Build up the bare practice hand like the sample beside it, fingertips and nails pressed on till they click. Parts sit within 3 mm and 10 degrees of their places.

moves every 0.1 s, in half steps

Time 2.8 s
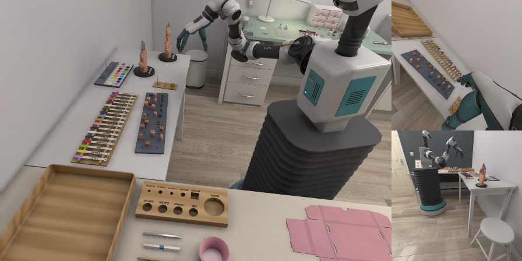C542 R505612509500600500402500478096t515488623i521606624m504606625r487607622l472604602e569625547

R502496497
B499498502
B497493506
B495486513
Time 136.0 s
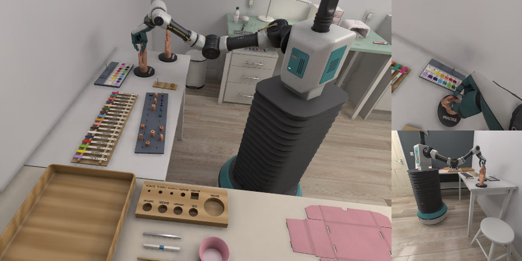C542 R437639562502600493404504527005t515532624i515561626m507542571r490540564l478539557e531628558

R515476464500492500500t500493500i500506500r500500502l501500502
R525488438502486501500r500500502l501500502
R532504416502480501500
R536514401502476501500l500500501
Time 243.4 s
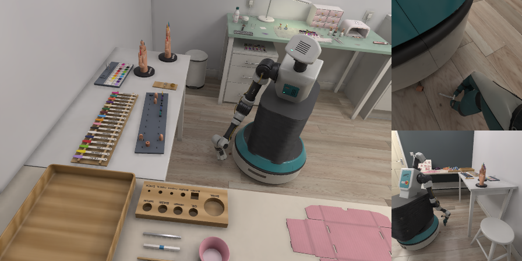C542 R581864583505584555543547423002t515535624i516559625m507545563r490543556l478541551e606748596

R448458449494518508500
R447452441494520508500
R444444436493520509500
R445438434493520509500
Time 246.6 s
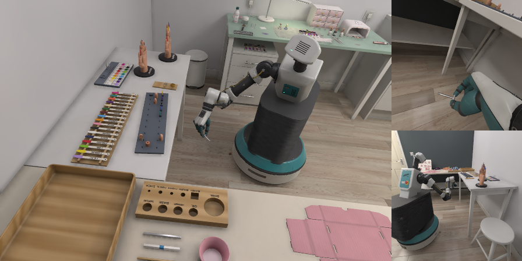C542 R529729501520596482428502431002t515535624i516559625m507545563r490543556l478541551e566730588

R486440495491518495500
R488448496492516497500
R490456497494514498500
R491464498494512498500
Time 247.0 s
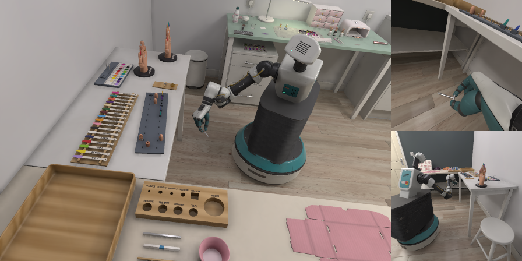C542 R527720500520595475421501439002t515535624i516559625m507545563r490543556l478541551e562726585

R493470499496510499500
R496476499496508499500
R498484499
hold
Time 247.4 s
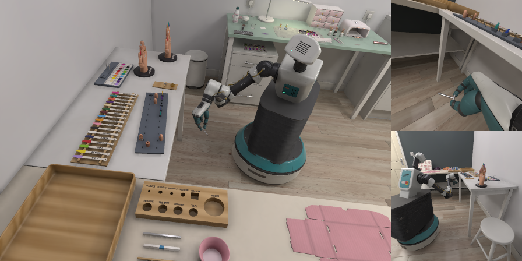C542 R525716500519594472418500443002t515535624i516559625m507545563r490543556l478541551e560725584

R502494501
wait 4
R503496502
hold
hold
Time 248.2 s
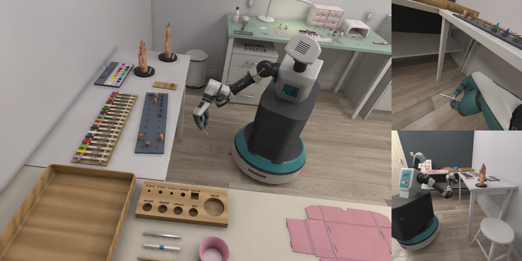C542 R526716500519594472418500443002t515535624i516559625m507545563r490543556l478541551e560725585

hold
R503492500
R503482500e508492493
R502468501499502502500e513478493
R502456501e518466494
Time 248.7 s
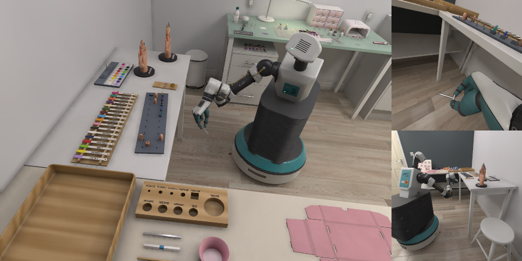C542 R526713500519594471418499443002t515535624i516559625m507545563r490543556l478541551e560722584

R503454502499500502500e522460492
R502446501e521452489
R502438501e518446486
R503442500e520448488
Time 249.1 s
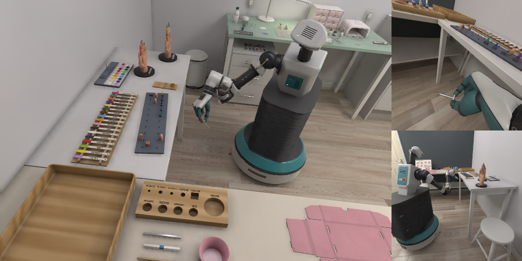C542 R526702500518594470418498443002t515535624i516559625m507545563r490543556l478541551e564713582

R503450500e522450492
R503456500e522450494
R502454501e521450496
R502454501e519448495
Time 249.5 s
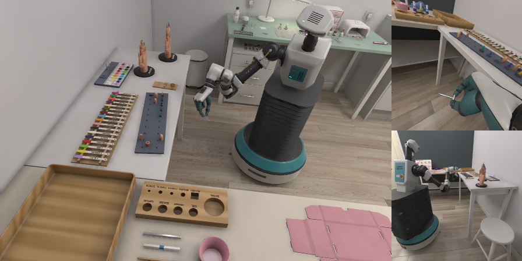C542 R526693500518594471418498443002t515535624i516559625m507545563r490543556l478541551e568702580

R502456501e520450498
R503454500e518448496
R503456500e518448499
R503454500e517448498
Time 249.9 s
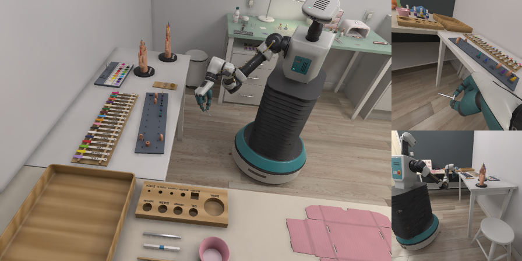C542 R526684500518594471418498443002t515535624i516559625m507545563r490543556l478541551e572691579

R502454501e514448498
R503456500e514448498
R503456500e513448500
R503456500e513448500
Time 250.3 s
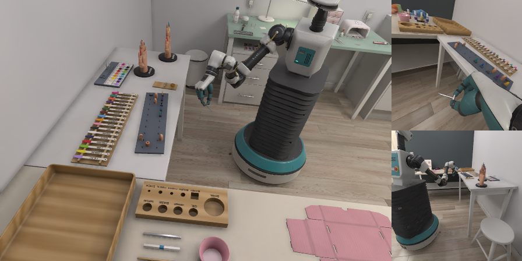C542 R526675500518594471418498443002t515535624i516559625m507545563r490543556l478541551e575681578

R502456501e512448501
R502456501e511446499
R503456500e511446499
R504458501e511448499
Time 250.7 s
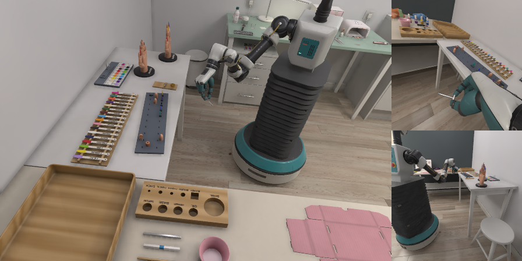C542 R526667500518594471418498443002t515535624i516559625m507545563r490543556l478541551e578670578

R503456500e508448499
R502458501501500498500e508448499
R502464501e510450500
R503474500e512456504
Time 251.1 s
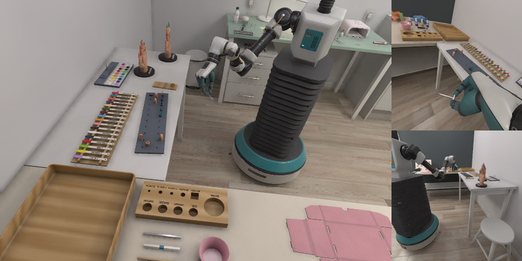C542 R526659500519594471418499443002t515535624i516559625m507545563r490543556l478541551e580660578

R503484500e508474503
Re503492502
R502500501
hold
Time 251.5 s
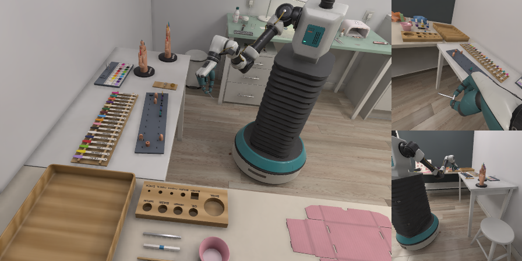C542 R526658500519594472418500443002t515535624i516559625m507545563r490543556l478541551e582657579

hold
hold
B501500500
B504502497
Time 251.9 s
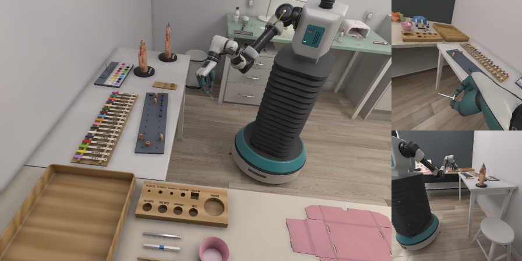C542 R526658500519594471418499443002t515535624i516559625m507545563r490543556l478541551e581657579

B509504493
B515506488
B521508484
B526510480
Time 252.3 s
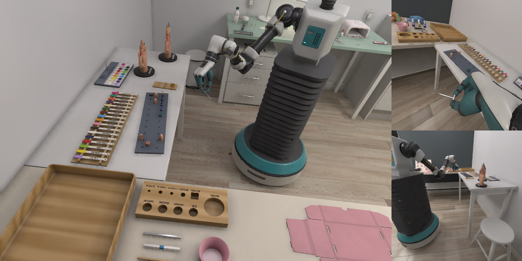C542 R522658499518594471416499446002t515535624i516559625m507545563r490543556l478541551e580657575

B531512477
B536514473
R503494500 B540515470
B543516467
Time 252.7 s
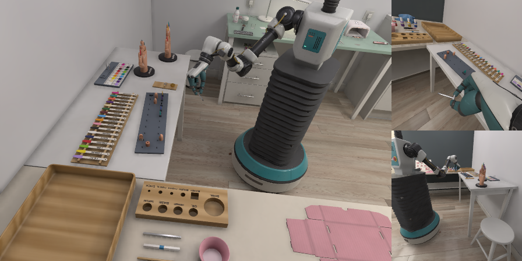C542 R514658496516594470413499451002t515535624i516559625m507545563r490543556l478541551e576657568

B547517464
B549518463
B551519461
B552519461
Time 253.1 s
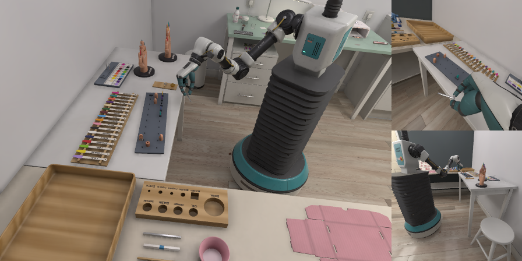C542 R499658492513594468408499462002t515535624i516559625m507545563r490543556l478541551e570657557

B553519460
B552519460
B551519461
B549518463
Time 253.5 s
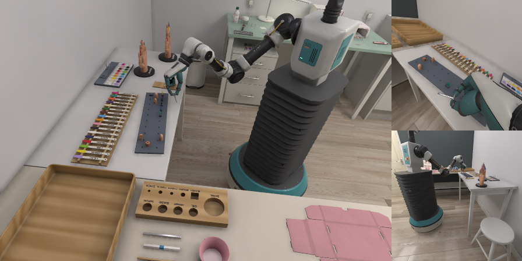C542 R484658491509594467404500472002t515535624i516559625m507545563r490543556l478541551e562657548

B547518464
B543516467
B541515469
B537514472
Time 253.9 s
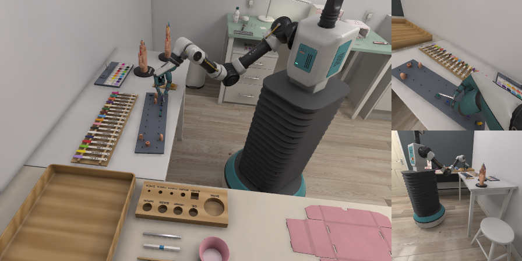C542 R472658491506594466402499482002t515535624i516559625m507545563r490543556l478541551e555657540

B532513476
B526510480
B521508484
B516506487
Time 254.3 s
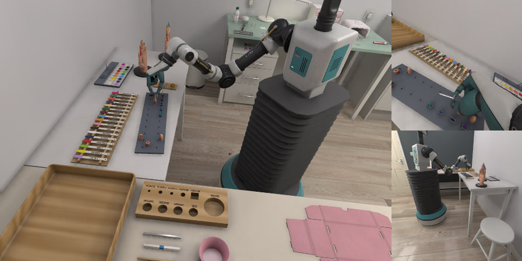C542 R463658491504594466401499488002t515535624i516559625m507545563r490543556l478541551e550657535

B510504492
hold
hold
hold
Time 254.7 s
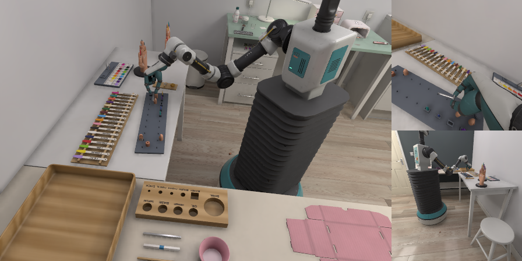C542 R462658492503594466401499489002t515535624i516559625m507545563r490543556l478541551e548657534

hold
hold
R499488512498500499500
R495478529496500499500
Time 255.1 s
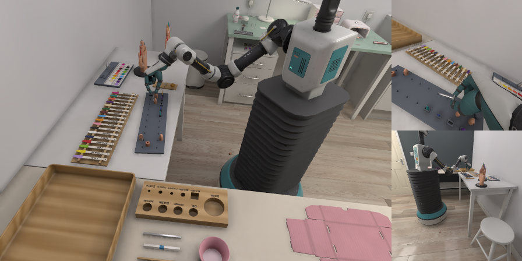C542 R462657492504594465401500489002t515535624i516559625m507545563r490543556l478541551e548656535

R489478560492502501500
R483490581487502500500
R479504598484502498500
R477514601481502498500
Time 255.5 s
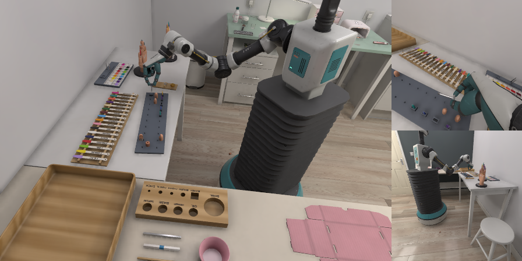C542 R458656507504591458400499490002t515535624i516559625m507545563r490543556l478541551e547651555

R477522601478502498500
R476526596480502500500
R477532591483504499500
R480538581486504499500
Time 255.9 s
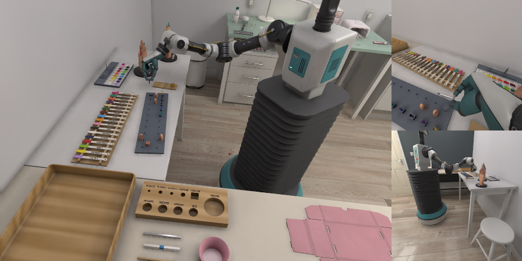C542 R453662527504584446400499492002t515535624i516559625m507545563r490543556l478541551e551641577

R485542562488502499500
R489540540493500499500
R496534518497500500500
R500526503
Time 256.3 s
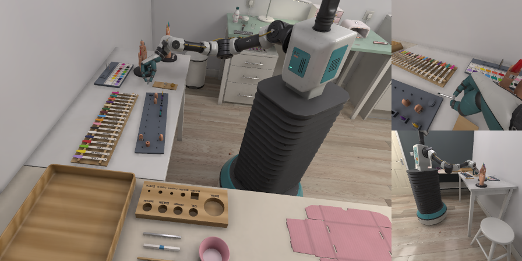C542 R450670536504581441400500493002t515535624i516559625m507545563r490543556l478541551e552640580

R502516497
hold
R503498500
hold
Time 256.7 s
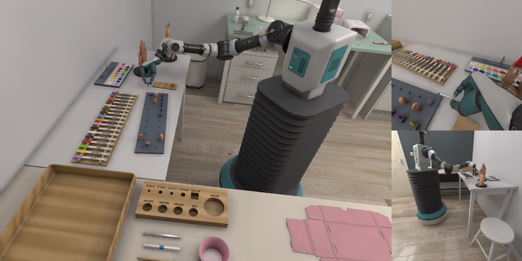C542 R450673536504581441400500493002t515535624i516559625m507545563r490543556l478541551e552641579

hold
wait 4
R504510498
R506524499499500502500
R506532499
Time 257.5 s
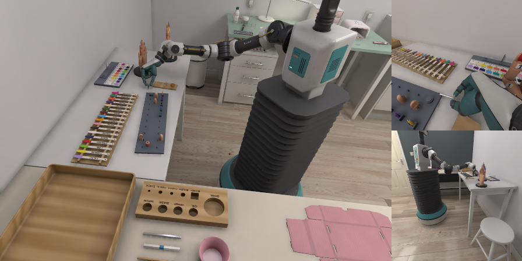C542 R450676536504581441400499493002t515535624i516559625m507545563r490543556l478541551e553642579

R506526499
R504516498
hold
hold
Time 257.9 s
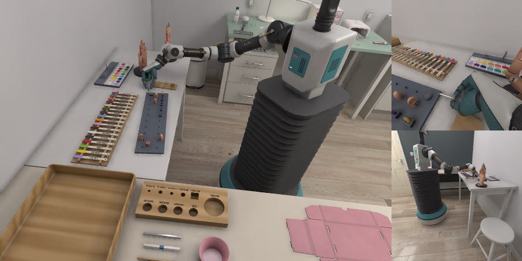C542 R450680536503580441400499493002t515535624i516559625m507545563r490543556l478541551e553644578

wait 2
R503496500
Rt501508498i501492498
Rt500503499i500497499
Rt500499500i500501500
Rt500497500i500503500
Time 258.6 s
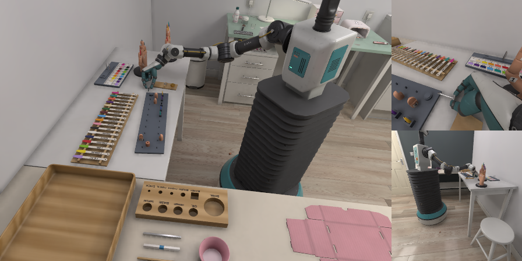C542 R450680536503580441400499493004t515534625i515561625m507545563r490543556l478541551e553644578

Rt500495500i500505500
Rt500493500i500505500m500498503r500499502l500500503
Ri500502500m500499507r500498506l500499503
Rm499499509r500499504l501498506
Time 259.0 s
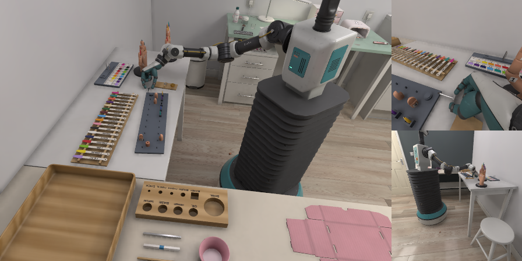C542 R450680536503580441400499493012t515528624i516566625m507543568r490541560l478541554e553644578

Rt500498500m499500505l500499503
Rt500499500m500499503r500500502l500500503
Rm500500502l500500502
Rt500501500r500500502
Rr500500502
Ri499500500m500501501r500500502l501500501
Rr500500502
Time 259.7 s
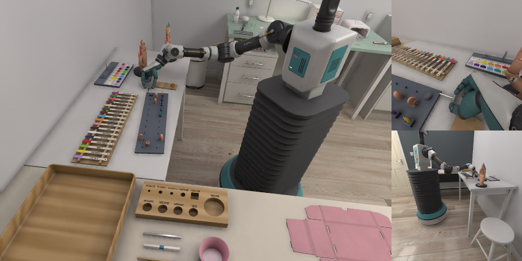C542 R450680536503580441400499493011t515528624i515565625m506543573r490541564l478540558e553644578

R503494500t500501500i500499500r500499502l501499501
R503482500504500501500t500505499i501496499r500499501
R502472497510500500500t500509498i501491498m500500497r500500498l500500498
R503470490529500502500t500511497i501489497r500500497l501500497
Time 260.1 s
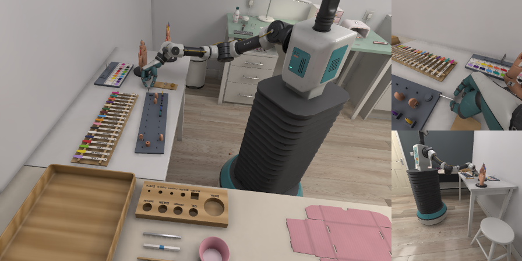C542 R450677536503583445400499493002t515534623i516559624m506544572r490541564l479539558e553643578

R504476482548500504500t500499500i500502500m500500501r500500501l500500501
R504482478560500504500t500500501i500501500m500500501r500500501l500500501
R504488475565500505500t500495502i499505502m500500502r500500502l500500502
R505490474568500504500t500502500i500497500m500500499r500500499l500500499
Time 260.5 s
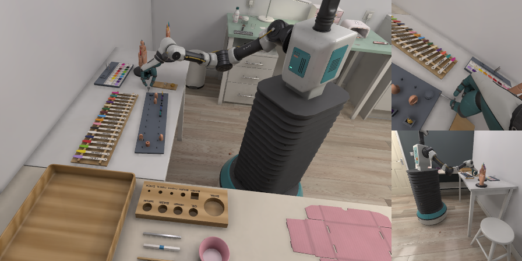C542 R450675533500599483400499493003t515534624i516560625m507544573r490540565l479539559e550650565

R505492474568500504500t499497501i499503502m500500501r500500501l500500501
R505496474568500504500t500497501
R505500474568500504500
R505502474566498503500i500501500
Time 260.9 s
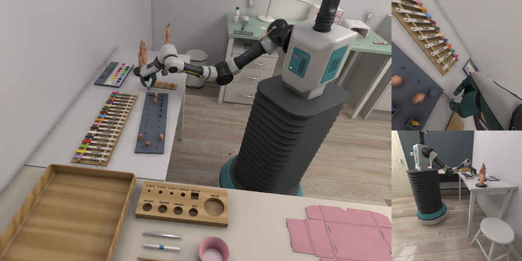C542 R450675530497596529400499493007t515531625i515563626m507544574r490540566l478539560e548656540

R504502475563498504500
R504504478555498505500
R504506482543500503500
R503512490529500502500
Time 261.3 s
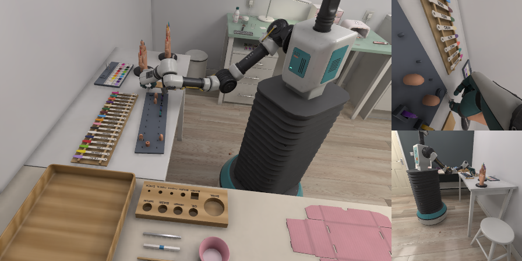C542 R451676527496580560400500493007t515531625i515563626m507544574r490540566l478539560e550657524

R502512497517500501500
R503510500
R503504500
hold
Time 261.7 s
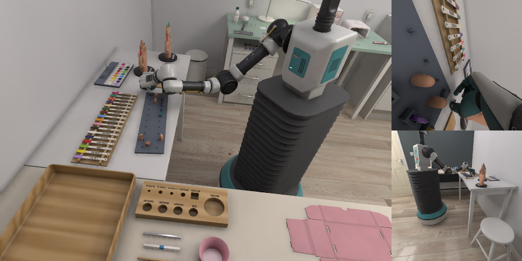C542 R451678527495577564400500492007t515531625i515563626m507544574r490540566l478539560e551657522

hold
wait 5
R503498500
R503502500502498501500
R503508500
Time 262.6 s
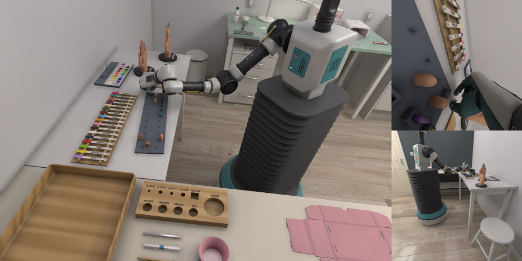C542 R451679527495576564400500492007t515531625i515563626m507544574r490540566l478539560e551658522

R503508500
R503504500499500502500
hold
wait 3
Rt500506500i501494500
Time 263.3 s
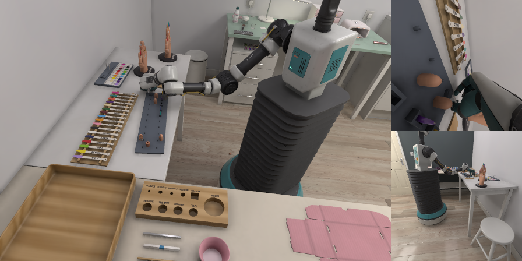C542 R451680527494577564400499492007t515531625i515563626m507544574r490540566l478539560e552658522

hold
Rt500507500i501493500
Rt500506499i501493499
Rt500506499i501492499
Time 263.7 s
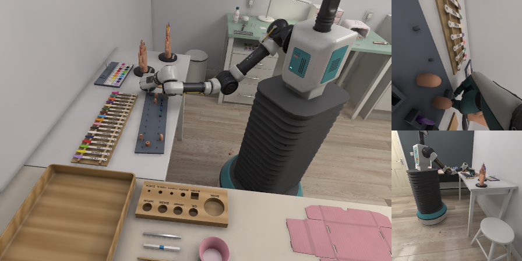C542 R451680527494577564400499492000t515538625i516557626m507544574r490540566l478539560e551658522

Rt500503499i500495499
Rt501507498i501492497m500500498r500500498l501500498
Rt501507497m500500497r500500497
Rt501506498m500500497l501500497
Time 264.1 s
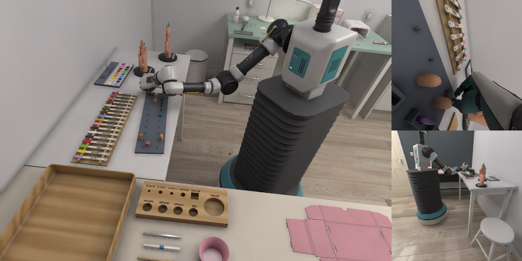C542 R451680527494577564400499492000t515539625i516555626m507544573r490540565l479539559e551658522

Rt501504498i501495498m500500497r500500497
Rm500500497l500500498
Rt500504499r500501498l500501498
hold
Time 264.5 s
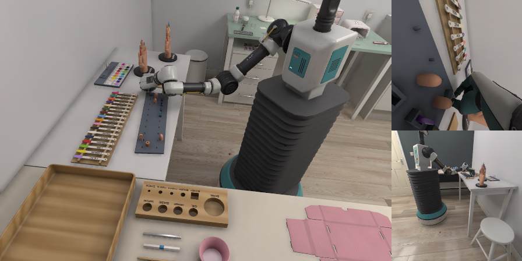C542 R451680527494577564400499492000t515539624i516555626m507544569r490540561l479539556e552658522

hold
hold
hold
R503496500
R503494500
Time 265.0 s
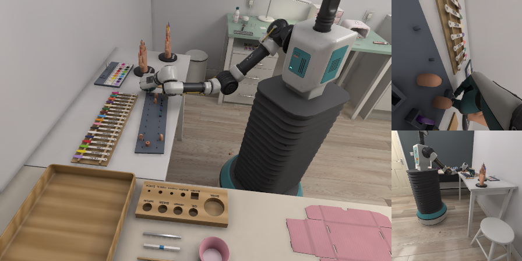C542 R451680527494577564400499492000t515539624i516555626m507544568r490541561l479540555e552658522

R503492500
R502490501
R502486501
R503482500
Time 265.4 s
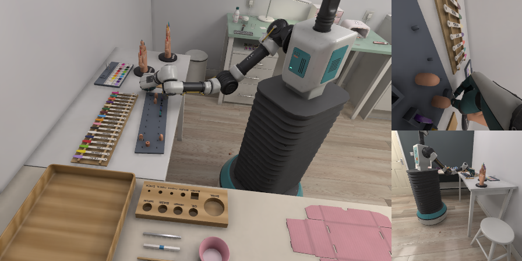C542 R451680528494577564400500492000t515539624i516555626m507544568r490541561l479540555e551658522

R501478498t501506498m500500499r500501499l500500499
R501474498
R503470500
R503468500
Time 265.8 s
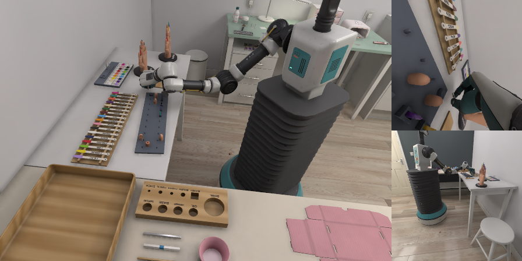C542 R451675528494577564400500492000t515539624i516555626m507544568r490542560l479540554e550657522

R501466498
R501470498
R503476500
R503482500
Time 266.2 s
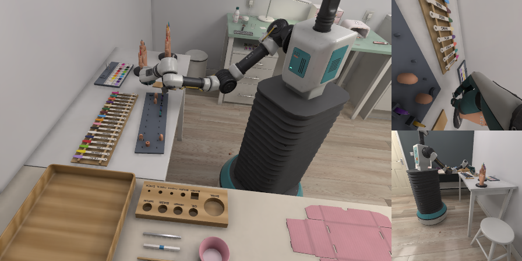C542 R450670527494577564400500492000t515539624i516555626m507544568r490542560l479540554e549656522

R503488500
hold
hold
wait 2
R504490501493508499500
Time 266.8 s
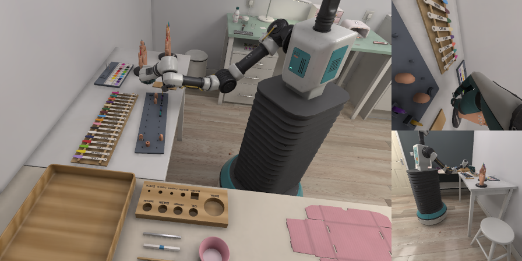C542 R451669527494577564400500492000t515539624i516555626m507544568r490542560l479540554e549656522

R506484502486518499500
R508480509474530500500
R512482517466540504500
R514484524459548506500
